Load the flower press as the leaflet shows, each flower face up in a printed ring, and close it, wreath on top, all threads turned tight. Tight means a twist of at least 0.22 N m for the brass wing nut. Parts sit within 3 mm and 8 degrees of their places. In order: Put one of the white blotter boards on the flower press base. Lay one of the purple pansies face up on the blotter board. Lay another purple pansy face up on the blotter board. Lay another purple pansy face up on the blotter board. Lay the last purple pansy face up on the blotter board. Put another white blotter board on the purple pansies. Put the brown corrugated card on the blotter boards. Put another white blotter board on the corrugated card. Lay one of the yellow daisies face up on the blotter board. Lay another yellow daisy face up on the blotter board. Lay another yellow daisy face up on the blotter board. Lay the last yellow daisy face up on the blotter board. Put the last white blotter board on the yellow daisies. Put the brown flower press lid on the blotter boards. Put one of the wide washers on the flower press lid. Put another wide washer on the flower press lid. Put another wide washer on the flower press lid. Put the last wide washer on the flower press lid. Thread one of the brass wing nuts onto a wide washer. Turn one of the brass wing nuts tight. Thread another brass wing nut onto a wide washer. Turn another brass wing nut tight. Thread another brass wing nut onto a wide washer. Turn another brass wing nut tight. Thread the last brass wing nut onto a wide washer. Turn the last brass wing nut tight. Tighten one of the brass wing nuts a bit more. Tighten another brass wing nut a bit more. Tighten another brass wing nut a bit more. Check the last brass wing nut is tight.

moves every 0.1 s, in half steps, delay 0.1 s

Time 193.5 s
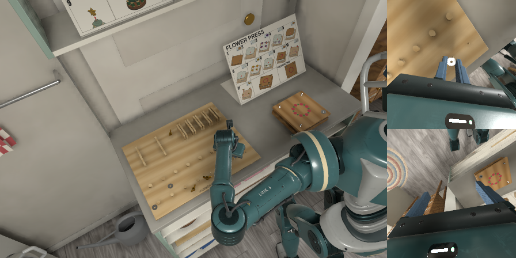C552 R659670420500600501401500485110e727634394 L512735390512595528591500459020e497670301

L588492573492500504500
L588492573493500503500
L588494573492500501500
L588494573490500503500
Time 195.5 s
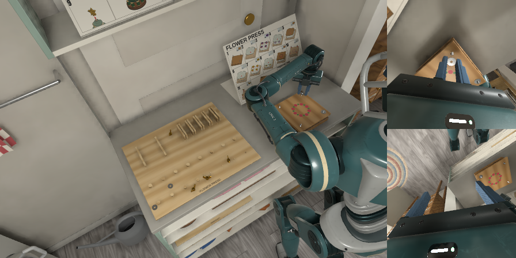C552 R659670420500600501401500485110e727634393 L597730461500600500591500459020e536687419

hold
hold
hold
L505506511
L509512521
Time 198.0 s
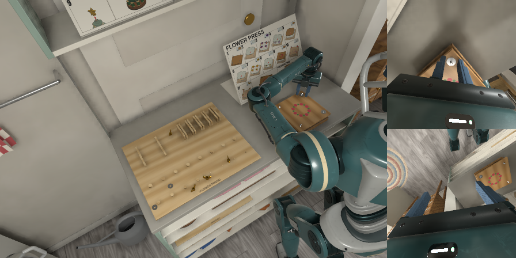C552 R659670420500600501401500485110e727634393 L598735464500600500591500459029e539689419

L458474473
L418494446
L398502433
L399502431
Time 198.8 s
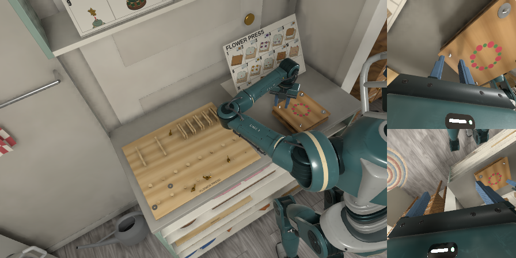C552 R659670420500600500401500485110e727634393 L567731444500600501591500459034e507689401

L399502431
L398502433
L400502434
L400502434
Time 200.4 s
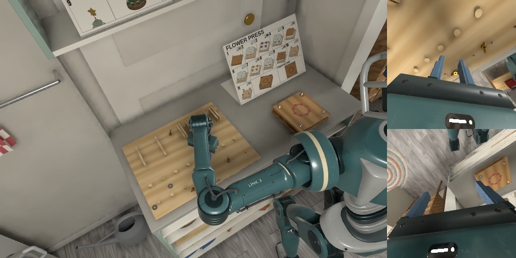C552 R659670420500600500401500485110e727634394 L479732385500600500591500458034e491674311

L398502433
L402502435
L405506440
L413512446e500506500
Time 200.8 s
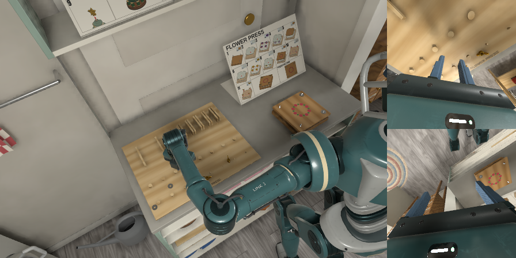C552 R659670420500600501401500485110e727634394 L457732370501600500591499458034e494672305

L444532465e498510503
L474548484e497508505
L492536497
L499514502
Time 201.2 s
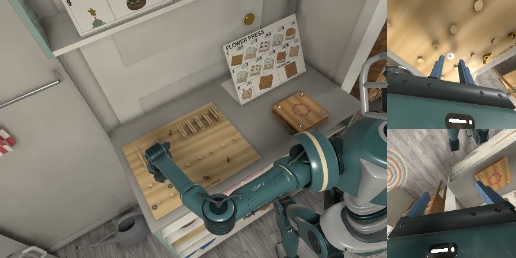C552 R659670420500600501401500485110e727634393 L444737362501600500591499458034e493674306

hold
hold
hold
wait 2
L500514500502498501496
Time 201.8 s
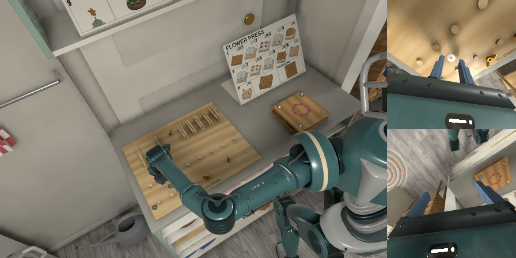C552 R659670420500600501401500485110e727634394 L444741362500600499591500458034e493674306

L500526500
L500524500
L500518500
L500510500
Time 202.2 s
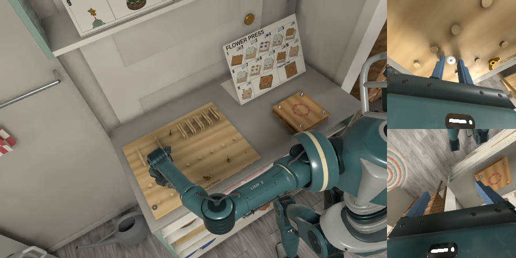C552 R659670420500600501401500485110e727634393 L444745362500600500591500459030e493674307

hold
L500502500500500500496
hold
L499502502500500500496
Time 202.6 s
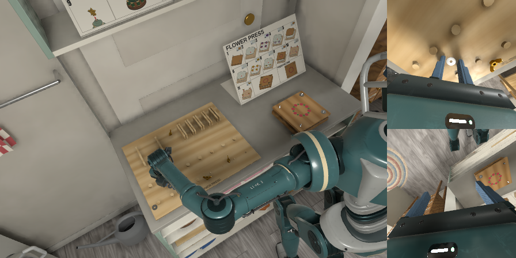C552 R659670420500600501401500485110e727634394 L444746362500600500591500459026e493674307

hold
L500502500500500500496
hold
L500502500500500500496
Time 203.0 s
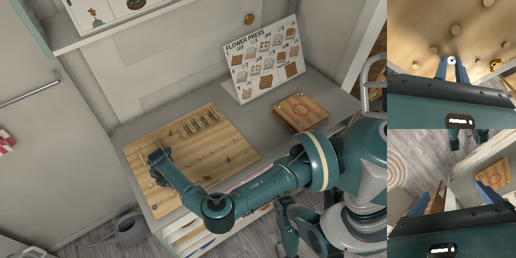C552 R659670420500600501401500485110e727634393 L444746362500600500591500459020e493674307

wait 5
L500484500
L508468503
L549468518
L592480536e516496474
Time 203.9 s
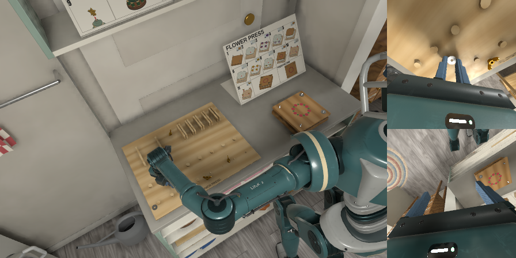C552 R659670420500600501401500485110e727634393 L445742362500600500591500459020e493673306

L615484542e515500476
L618484545
L618484545
L616486543
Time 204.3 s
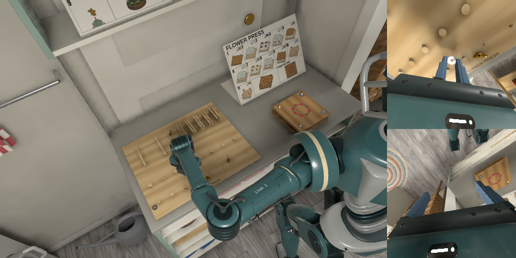C552 R659670420500600501401500485110e727634394 L467738371499600500591501459020e496672302

L616486543e488506516
L616484543e481512526
L616484543500500497500e474514540
L620486546
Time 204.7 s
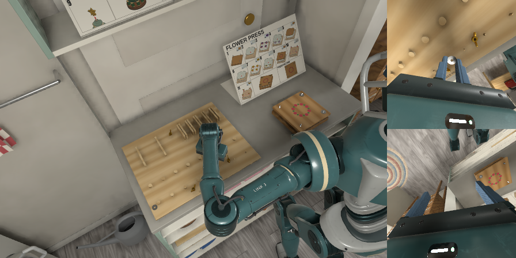C552 R659670420500600501401500485110e727634394 L492735380499600500591501459020e494673305

L615486545
L615486542
L616484543
L615484545
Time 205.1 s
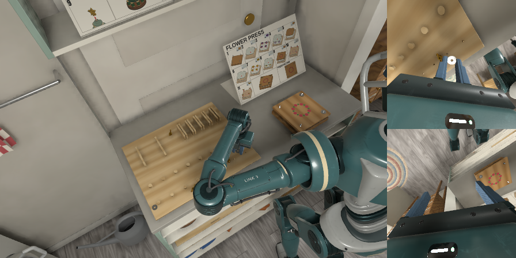C552 R659670420500600501401500485110e727634394 L518731390499600500591501459020e486676322

L614484544498500499500
L614486544e509530671
L615486545500500500500
L614484544
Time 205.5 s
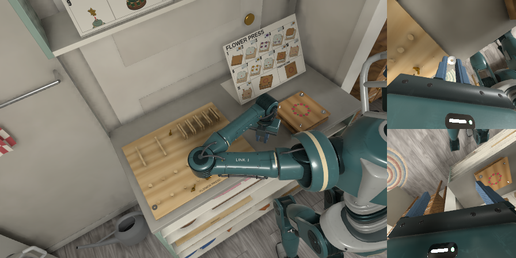C552 R659670420500600501401500485110e727634394 L544728400500600500591500459020e483684357

L616484543
L615486542e581498638
L612488543e584474616
L603496539e582468592
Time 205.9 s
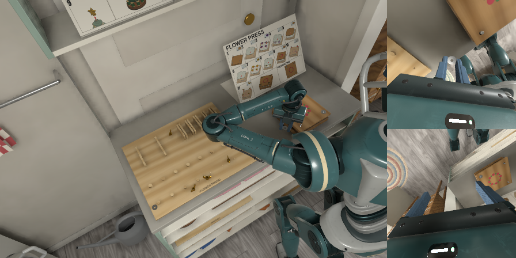C552 R659670420500600501401500485110e726635393 L569725410499600500591501459020e498686391

L567522526e558496553
L531544512
L509536504
hold
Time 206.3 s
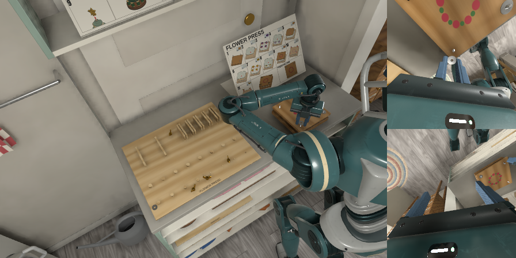C552 R659670420500600501401500485110e727634393 L584729416499600500591501459020e511684404

L500502500
hold
hold
L500500500
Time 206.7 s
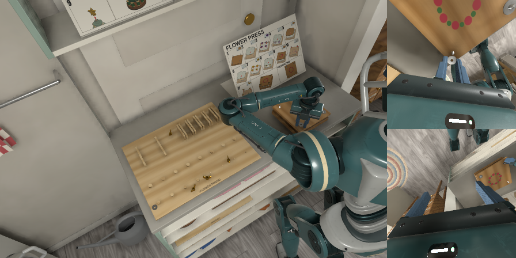C552 R659670420500600501401500485110e727634394 L584731416500600501591500459020e511685404

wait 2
L505506511
L509512519
L505510513
hold
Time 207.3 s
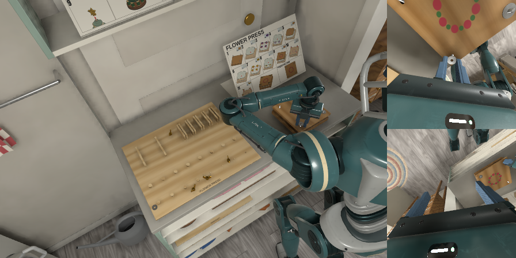C552 R659670420500600501401500485110e727634393 L585732418500600500591500459020e512686405

L500500500
hold
hold
L500502500
L501504498
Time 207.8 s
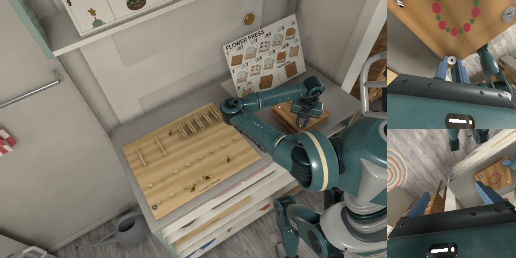C552 R659670420500600501401500485110e727634393 L585732419500600501591500459020e512686405

L501506498
L500506500
L500504500
L500504500
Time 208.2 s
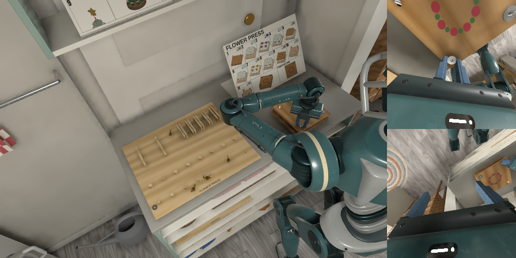C552 R659670420500600501401500485110e727634393 L586733418500600501591500459020e512687405

L500508500
L500512500500500500510
L500508500500500500509
hold
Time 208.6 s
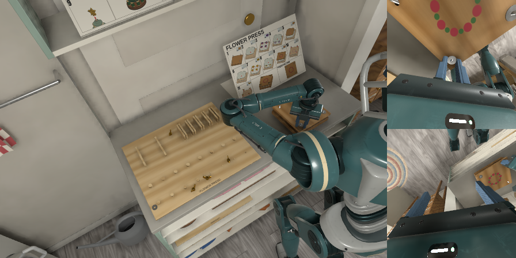C552 R659670420500600501401500485110e727634393 L586735418500600501591500459020e512688405

hold
hold
hold
hold
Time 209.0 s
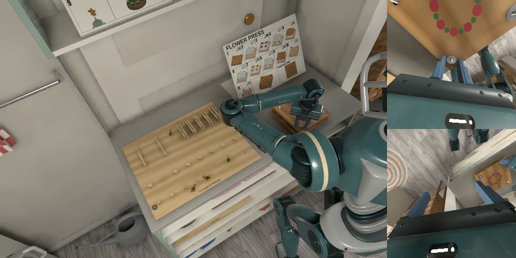C552 R659670420500600501401500485110e727634394 L586735418500600501591500459029e512688405

hold
L499484502
L491470499500500500505
L448478483500502500500
L403496468
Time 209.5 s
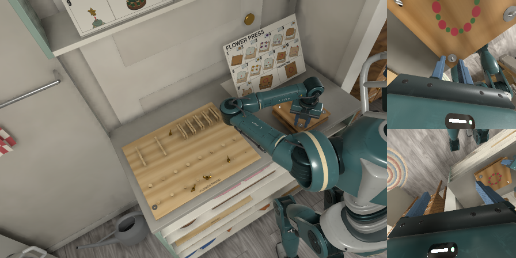C552 R659670420500600500401500485110e727634394 L585732418500600501591500459034e511686405

L380504459500504500500
L380506459
L381506460499504502500
L381506460500504500500
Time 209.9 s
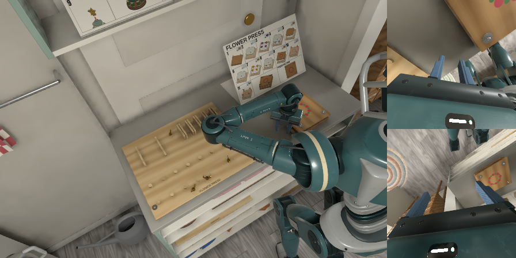C552 R659670420500600500401500485110e727634394 L561732410500600501590500457034e492686382

L381504460500504500500
L381504457499504502500
L384504457499504502500
L386506456500504500500
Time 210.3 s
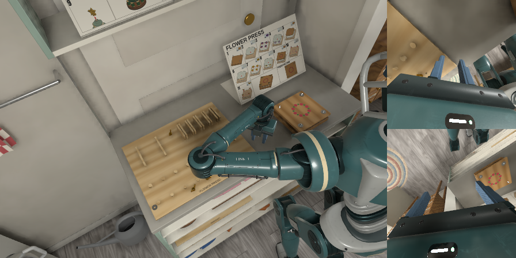C552 R659670420500600500401500485110e727634394 L538733403500600501589500455034e483683347

L388506454e522478373
L390504451500504500500e530484389
L389504448e535484402
L386506443500504503500e538486419
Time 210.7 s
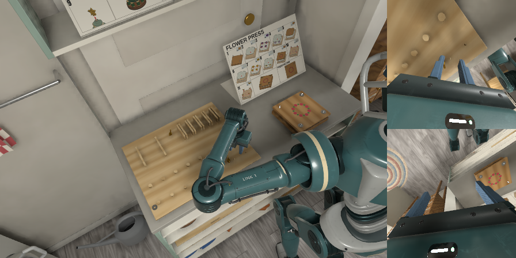C552 R659670420500600500401500485110e727634394 L511734391501600500588500452034e487678319

L385506441500504503500e537488431
L386504439499504502500e532492444
L387504434499504502500e528492456
L388506433500504500500e523494467
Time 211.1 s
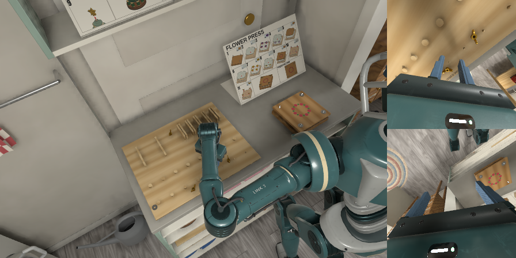C552 R659670420500600500401500485110e727634393 L485735378500600500586500450034e495675303

L393506434500504500500e517498476
L392506431500504503500e512504484
L393506429500504503500e506502492
L396506429499504502500e499500502
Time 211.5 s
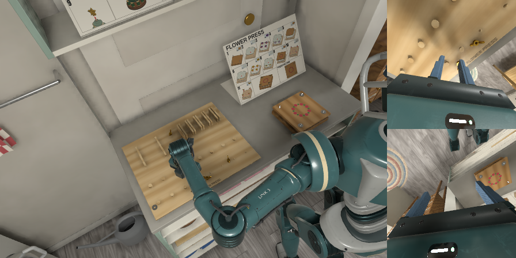C552 R659670420500600501401500485110e727634393 L461736362500600500585500447034e499675297

L395504427499504502500e492502511
L398506433499504502500e486508520
L410516443500504503500e479512527
L431522459e483510524
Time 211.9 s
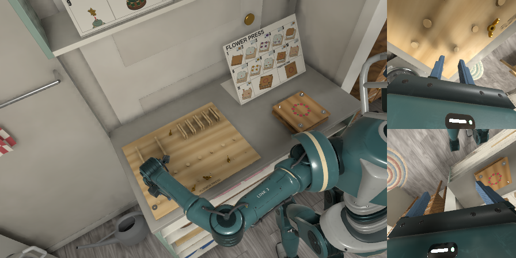C552 R659670420500600500401500485110e727635393 L439737346500600500584500445034e497676300

L462516478499502502500
L486508495
hold
hold
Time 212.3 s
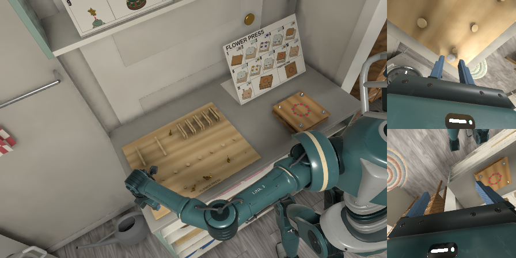C552 R659670420500600501401500485110e727634394 L430741340500600500583500444034e495677303

hold
hold
hold
L500512500500500500496
L500524500
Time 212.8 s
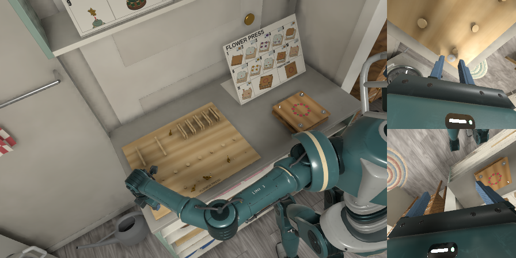C552 R659670420500600501401500485110e727634393 L429741340500600500583500444034e495677303

L499524502
L499518502
hold
hold
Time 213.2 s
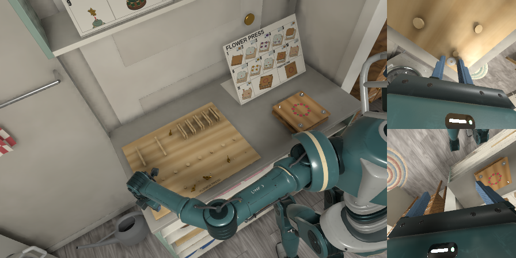C552 R659670420500600501401500485110e727634393 L429745340500600500583500444030e494678304

L500502500500500500496
hold
L500502500500500500496
hold
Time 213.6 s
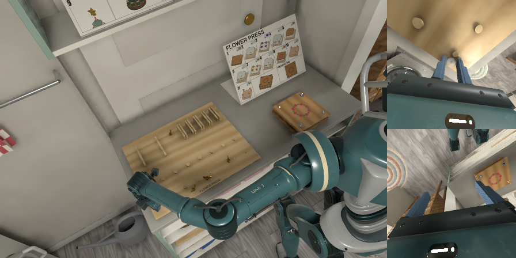C552 R659670420500600501401500485110e727634394 L429745340500600500583500444026e494678304

L499502502502500501496
hold
L500502500500500500496
hold
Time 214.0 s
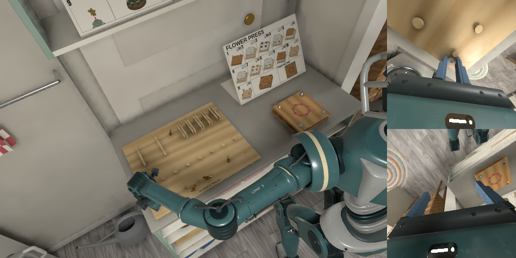C552 R659670420500600501401500485110e727634394 L429745340500600500583500444020e494678304

hold
hold
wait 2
L500484500
L505470506
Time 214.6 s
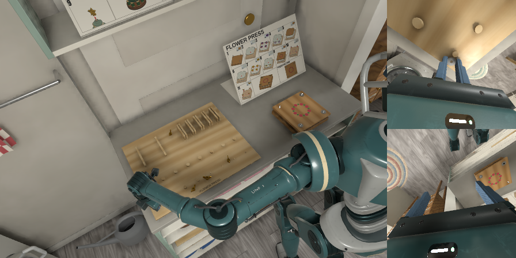C552 R659670420500600501401500485110e727634393 L430745340500600500583500444020e494678304

L543472533e515492479
L582482561e521492471
L600488573e517494476
L603490576e509496487
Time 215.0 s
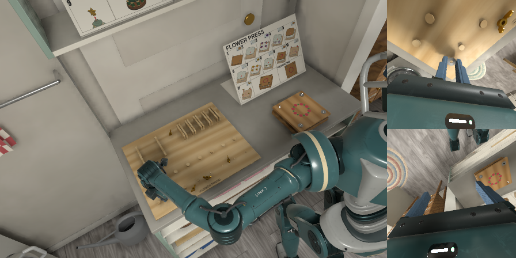C552 R659670420500600500401500485110e727634394 L441740349499600500583501444020e497676300

L602490575e503496495
L602490575e498498503
L602490577
L602490577500500497500
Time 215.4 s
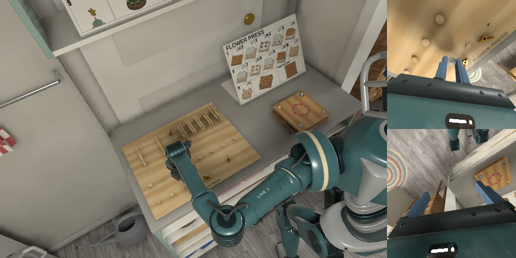C552 R659670420500600500401500485110e727634394 L463738366499600500583501444020e498675299

L600490576
L603490576e471510548
L602490575e468514556
L599490575e465514573
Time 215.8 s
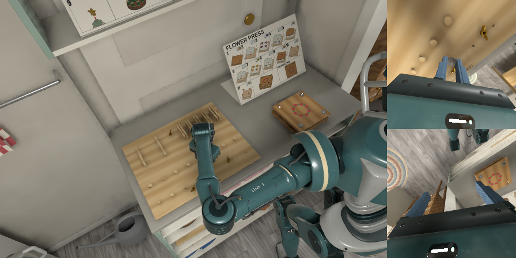C552 R659670420500600501401500485110e727634394 L485736382499600500583501444020e493675306

L600492573
L599490575
L599490575
L602490575498500499500
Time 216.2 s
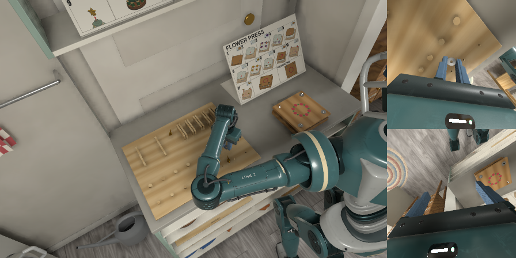C552 R659670420500600501401500485110e727634394 L507733399499600500583501444020e485679324

L600490573
L597490574e503516634
L599490575e518508638
L599490575
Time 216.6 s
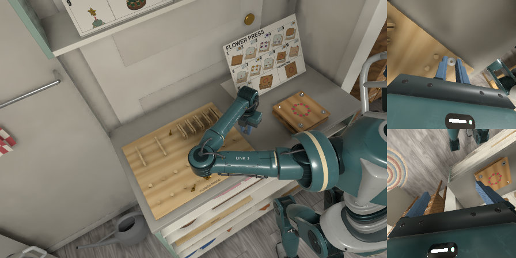C552 R659670420500600501401500485110e727634393 L529731416500600499583500444020e483683353

L600490576
L600490576
L599488575
L597492574
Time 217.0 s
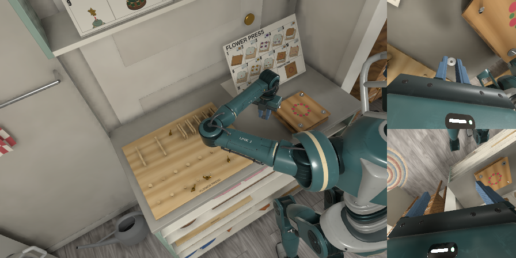C552 R659670420500600501401500485110e727634394 L551729432500600499583500444020e492685382

L582504561
L564514548
L535512527
L510504510
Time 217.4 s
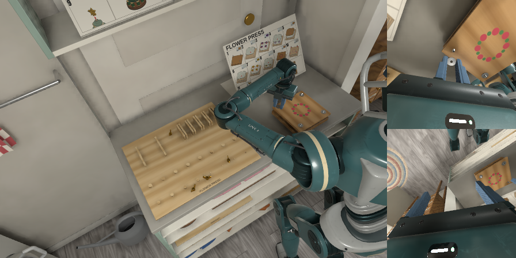C552 R659670420500600501401500485110e727634394 L567730445500600500583500444020e506685401

hold
L500500500
hold
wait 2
L503504507
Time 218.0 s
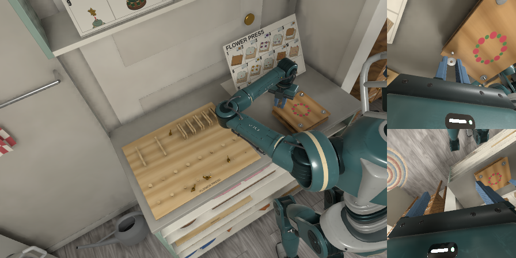C552 R659670420500600501401500485110e727634394 L568730445500600500583500444020e507686402

L508508513
L510510514
L506508512
L503504507
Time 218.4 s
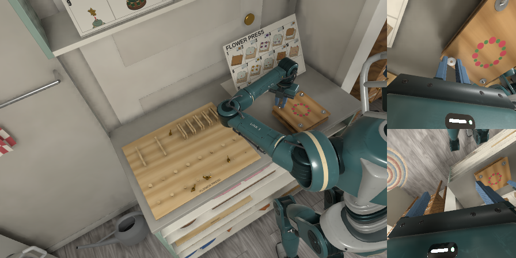C552 R659670420500600501401500485110e727634394 L569732447500600500583500444020e509686403

hold
hold
L502500501
hold
L499502502
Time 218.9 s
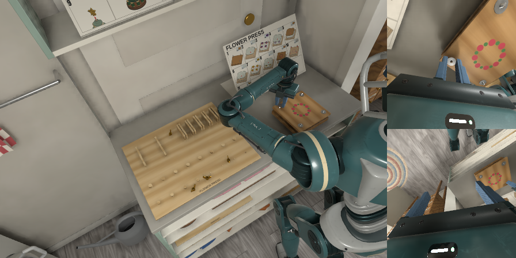C552 R659670420500600501401500485110e727634394 L570732448500600500583500444020e510686404

L499504502
L500506500
L501506498
L500510500
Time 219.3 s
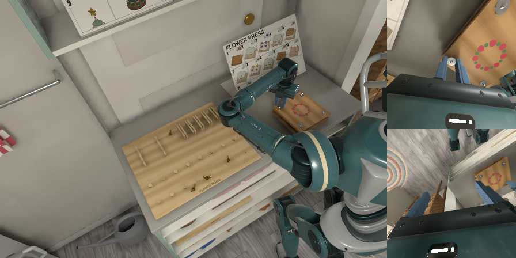C552 R659670420500600501401500485110e727634394 L570733448500600500583500444020e510687404

L500516500500500500510
L500516500500500500509
hold
hold
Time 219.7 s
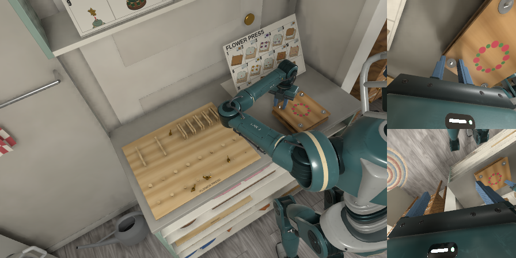C552 R659670420500600500401500485110e727634394 L570735449500600500583500444029e510688404

hold
hold
L501482498
L500466497500500500496
L501474498
